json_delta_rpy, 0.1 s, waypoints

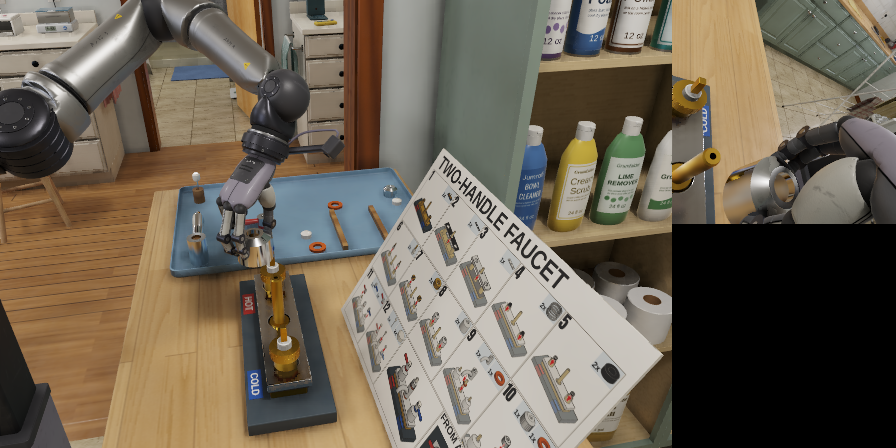R -78 -454 1047, 0 0 -100, -69 73 0, 41, tips 12 9 104, 20 63 106, 5 63 105, -9 36 47. Base. Camera -715 -450 1438, 85 -16 -50, -19 -98 -1

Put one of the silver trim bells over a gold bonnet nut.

{"arm": {"position": {"x": -84.7, "y": -16.8, "z": 12.2}, "rotation": {"roll": -0.1, "pitch": 0.1, "yaw": 0.3}, "grip": 0.33, "thumb": {"thumb_x": 0.6, "thumb_y": 15.9, "thumb_z": -2.0}, "index": {"index_x": -0.9, "index_y": -7.9, "index_z": -1.2}, "middle": {"middle_x": -0.1, "middle_y": -8.1, "middle_z": -2.0}, "ring": {"ring_x": 0.0, "ring_y": -0.4, "ring_z": 0.3}}, "base": {"forward": -0.1, "left": 0.1, "turn_left": 0.0}}
